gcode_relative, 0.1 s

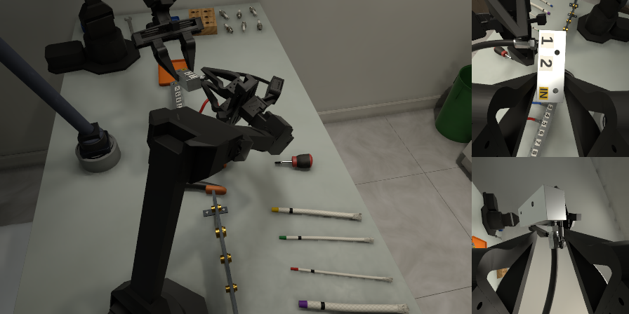R 279 -71 240, -52 78 35, 13 -33 93, 35. L 236 -38 232, 11 -69 -71, -98 -18 1, 30. Camera 151 -651 672, 20 62 -76, 95 -32 0

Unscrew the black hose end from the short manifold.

T1 G91 G1 X-0.3 Y-0.5 Z0.7 A-7.9 B-1.5 C0.4 S34.8
T2 G91 G1 X0.0 Y0.0 Z0.0 A0.0 B0.0 C0.0 S25.5
